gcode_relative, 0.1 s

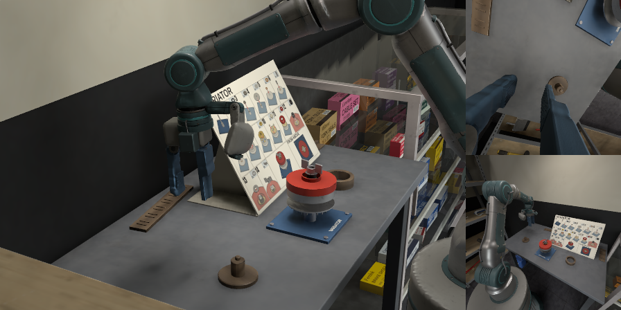R 474 335 161, -9 -4 -99, -91 -40 10, 47. Base. Camera -420 1112 719, 67 -64 -38, -70 -72 -1

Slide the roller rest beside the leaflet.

M2
